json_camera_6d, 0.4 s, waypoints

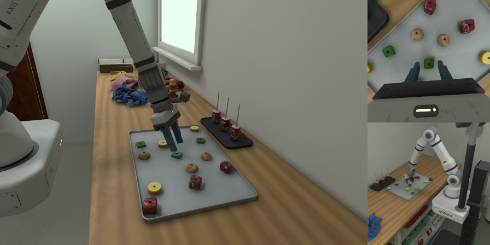R -25 69 707, 32 91 27, -33 38 -87, 47. Base. Camera 412, 4 -91 -42
{"arm": {"position": [-0.025, 0.069, 0.707], "rotation": [0.890, -0.184, -0.417, -0.328, 0.376, -0.867], "gripper": 0.047}, "base": [0.000, 0.000, 0.000]}

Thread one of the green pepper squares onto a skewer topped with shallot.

{"arm": {"position": [-0.026, 0.096, 0.719], "rotation": [0.890, -0.184, -0.416, -0.328, 0.376, -0.867], "gripper": 0.047}, "base": [0.000, 0.000, 0.000]}
